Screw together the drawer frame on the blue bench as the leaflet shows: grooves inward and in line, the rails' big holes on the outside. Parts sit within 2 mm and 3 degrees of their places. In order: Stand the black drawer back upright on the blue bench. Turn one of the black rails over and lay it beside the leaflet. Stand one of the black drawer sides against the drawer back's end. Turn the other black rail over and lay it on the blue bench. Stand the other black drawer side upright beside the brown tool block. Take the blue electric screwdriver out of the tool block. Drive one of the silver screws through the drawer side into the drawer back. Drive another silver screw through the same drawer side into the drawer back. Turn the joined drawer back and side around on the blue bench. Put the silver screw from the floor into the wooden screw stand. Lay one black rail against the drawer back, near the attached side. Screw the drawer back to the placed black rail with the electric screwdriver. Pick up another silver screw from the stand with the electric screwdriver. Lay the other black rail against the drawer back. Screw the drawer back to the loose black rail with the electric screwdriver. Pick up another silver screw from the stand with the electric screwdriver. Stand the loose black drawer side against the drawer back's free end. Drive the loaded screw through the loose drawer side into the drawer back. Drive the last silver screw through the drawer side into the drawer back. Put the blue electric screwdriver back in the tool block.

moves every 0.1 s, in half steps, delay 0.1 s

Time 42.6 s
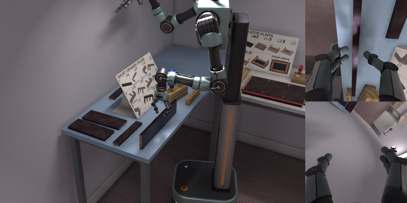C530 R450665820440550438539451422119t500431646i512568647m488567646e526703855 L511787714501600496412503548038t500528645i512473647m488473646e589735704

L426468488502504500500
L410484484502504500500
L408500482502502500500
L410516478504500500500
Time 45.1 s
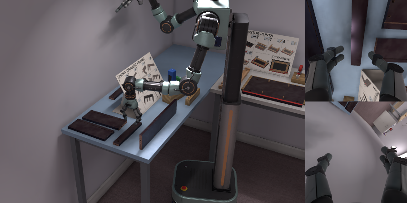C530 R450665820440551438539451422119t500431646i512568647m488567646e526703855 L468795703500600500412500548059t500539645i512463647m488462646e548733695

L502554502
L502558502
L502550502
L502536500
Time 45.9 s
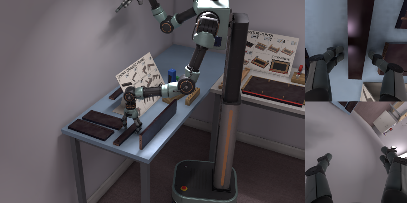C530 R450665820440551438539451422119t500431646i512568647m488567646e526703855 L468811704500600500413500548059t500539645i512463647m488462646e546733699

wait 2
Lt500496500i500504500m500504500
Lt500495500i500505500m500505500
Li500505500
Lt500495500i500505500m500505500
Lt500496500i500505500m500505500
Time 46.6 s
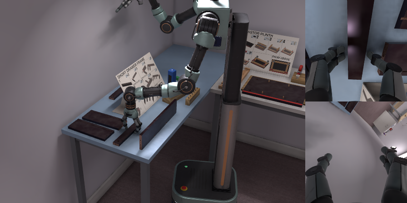C530 R450665820440551438539451422119t500431646i512568647m488567646e526703855 L468811704500600500413500548051t500535645i512466647m488466646e546733699

Lt500496500i500505500m500505500
Lt500496500i500505500m500505500
Lt500496500i500505500m500505500
Lt500496500i500505500m500505500
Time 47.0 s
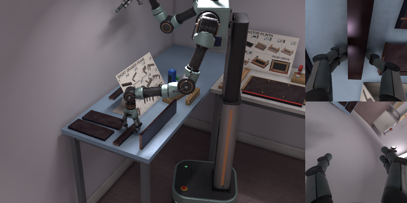C530 R450665820440551438539451422119t500431646i512568647m488567646e526703855 L468811704500600500413500548042t500530645i512472647m488471647e546733699

Lt500494499i500505499m500505499
Lt500478492i500517495m500516495
Lt500464483i500528489m500527489
Lt500460479i500531487m500531487
Li500533486m500532487
hold
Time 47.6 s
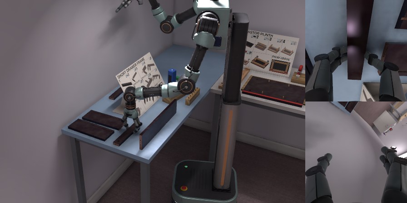C530 R450665820440551438539451422119t500431646i512568647m488567646e526703855 L468811704500600500413500548035t500527644i512474646m488474646e546733699

hold
L502486500
L502472500
L506448498
L510426498
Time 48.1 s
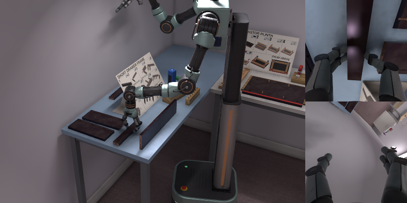C530 R450665820440551438539451422119t500431646i512568647m488567646e526703855 L468808704500600500413500548035t500526644i512474646m488474646e546733698

L516406498
L522398498
L528392496
L528398496
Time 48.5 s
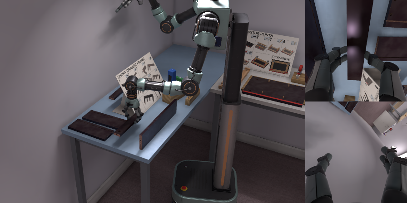C530 R450665820440550438539451422119t500431646i512568647m488567646e526703855 L471791703499600500412499548035t500526644i512474646m488474646e550734694

L522420496
L516448498
L510474500
L504490500
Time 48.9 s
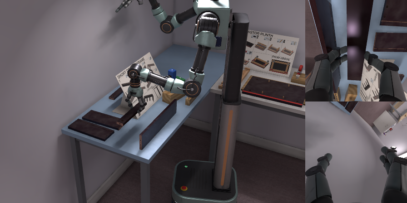C530 R450665820440551438539451422119t500431646i512568647m488567646e526703855 L475775703499600500412499548035t500526644i512474646m488474646e552733689

hold
hold
B501502503
B504506511
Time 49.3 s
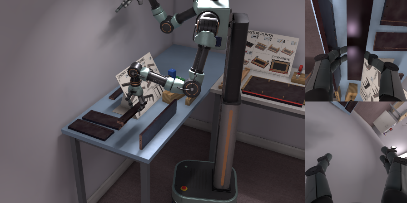C530 R450665820440551438539451422119t500431646i512568647m488567646e526703855 L475773703500600500412500548035t500526644i512474646m488474646e552733688

B509512524
B514519537
B518526548
B521531557
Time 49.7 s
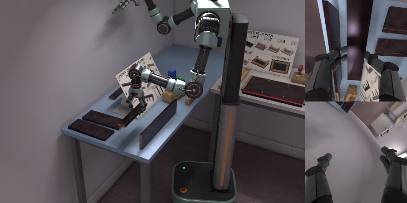C530 R446664812443550435543451424119t500431646i512568647m488567646e517703846 L476772695500600500410500544035t500526644i512474646m488474646e553733682

L500500494500502500500 B525536567
L504498496 B527539574
B527541578
B528543582
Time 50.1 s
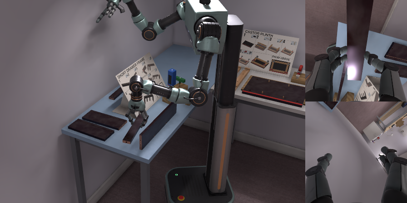C530 R427665766457551425557451434119t500431646i512568647m488567646e492703818 L480773658500600500404500527035t500526644i512474646m488474646e558733663

B528543581
B528542579
B526539574
B523535567
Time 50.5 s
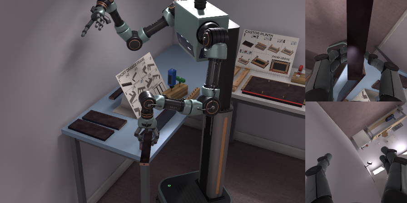C530 R418665710475551417571451449119t500431646i512568647m488567646e470703776 L495773618500600500400500503035t500526644i512474646m488474646e570733640

B521531559
B517525547
B513519536
B509512525
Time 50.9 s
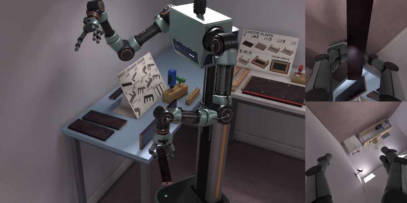C530 R421665667490551415578451462119t500431646i512568647m488567646e460703742 L512774590500600500401500486035t500526644i512474646m488474646e582733626

B505505512
hold
hold
hold
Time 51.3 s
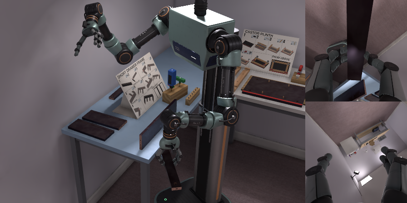C530 R422665657494551414580451465119t500431646i512568647m488567646e458703733 L517773583500600500402500481035t500526644i512474646m488474646e585733622

hold
hold
R506512494502496498500t500503500i500497500m500497500 L498502510504506504500
R510530494502490494500t500511500i500489500m500489500 L490504530508516508500
